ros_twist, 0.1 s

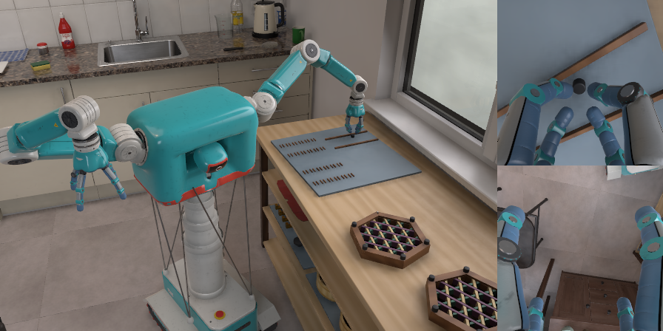R 303 -446 344, 0 0 -100, 83 56 0, 126, tips 0 -73 123, 72 0 123, 0 72 123, -72 0 123. L 97 776 51, 1 0 -100, 8 100 1, 25, tips 0 19 123, 19 0 123, 0 -19 123, -19 0 123. Base. Camera 1308 -701 974, -70 51 -51, 60 80 -3

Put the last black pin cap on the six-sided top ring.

right_twist: {linear: {x: 0.000, y: 0.000, z: 0.000}, angular: {x: 0.00, y: 0.00, z: 0.00}}
right_gripper: {position: 0.126}
right_thumb: {thumb_x: 0.000, thumb_y: 0.000, thumb_z: 0.000}
right_index: {index_x: 0.000, index_y: 0.000, index_z: 0.000}
right_middle: {middle_x: 0.000, middle_y: 0.000, middle_z: 0.000}
right_ring: {ring_x: 0.000, ring_y: 0.000, ring_z: 0.000}
left_twist: {linear: {x: 0.000, y: 0.002, z: -0.052}, angular: {x: 0.00, y: 0.00, z: 0.00}}
left_gripper: {position: 0.025}
left_thumb: {thumb_x: 0.000, thumb_y: 0.000, thumb_z: 0.000}
left_index: {index_x: 0.000, index_y: 0.000, index_z: 0.000}
left_middle: {middle_x: 0.000, middle_y: 0.000, middle_z: 0.000}
left_ring: {ring_x: 0.000, ring_y: 0.000, ring_z: 0.000}
cmd_vel: {linear: {x: 0.000, y: 0.000}, angular: {z: 0.00}}
